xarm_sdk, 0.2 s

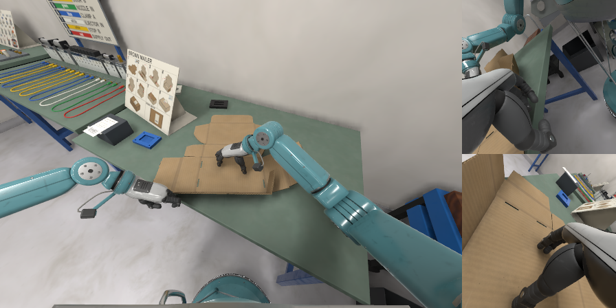R 529 -1 815, 2 1 -100, 38 92 2, 90, tips 15 -8 124, 21 97 126, 5 98 124. L 367 201 820, 0 -18 -98, 1 98 -18, 21, tips 16 -21 107, 17 -72 108, 6 -43 74. Base. Head 0 49. Camera 167 0 1302, 66 0 -75, 0 -100 0
right.set_servo_cartesian([528.9, -1.2, 815.3, 178.9, 0.6, 157.6])
right.set_gripper_position(799)
right.move_thumb(14.8, -7.7, 124.3)
right.move_index(20.7, 97.5, 125.9)
right.move_middle(4.5, 97.5, 124.1)
left.set_servo_cartesian([366.8, 201.3, 820.0, -169.9, -0.1, 179.7])
left.set_gripper_position(190)
left.move_thumb(16.1, -21.3, 106.6)
left.move_index(16.5, -71.9, 108.2)
left.move_middle(6.0, -43.5, 74.3)
base.move(0.0, 0.0, 0.0)
head.move(0.1, 48.7)

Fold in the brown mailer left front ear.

right.set_servo_cartesian([527.4, -3.7, 801.7, 180.2, 0.1, 157.7])
right.set_gripper_position(666)
right.move_thumb(14.9, -2.7, 125.3)
right.move_index(20.7, 96.5, 125.9)
right.move_middle(4.6, 98.4, 125.2)
left.set_servo_cartesian([402.8, 199.4, 810.0, -170.0, 0.0, 179.7])
left.set_gripper_position(189)
left.move_thumb(16.1, -21.0, 106.7)
left.move_index(16.2, -72.0, 108.2)
left.move_middle(6.0, -43.5, 74.7)
base.move(0.0, 0.1, 0.0)
